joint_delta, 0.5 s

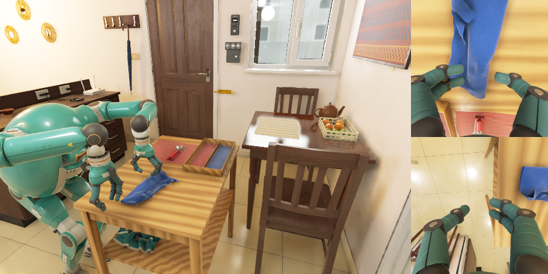R joints 131 77 -86 87 106 -94 -50, 576 -281 879, -1 0 -100, 1 100 0, 35, tips 0 -27 146, 12 25 146, -12 25 146. L joints 127 37 -76 79 -84 93 -110, 555 -19 823, 2 0 -100, -100 1 -2, 48, tips 0 33 130, 12 -32 131, -12 -32 131. Torso joints 293. Base. Camera 1064 -749 1356, -28 88 -39, 95 30 -1

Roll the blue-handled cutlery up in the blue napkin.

Rt500500500i500501500m500501500 L496497500499501498501501t500500499i500500499m500500500
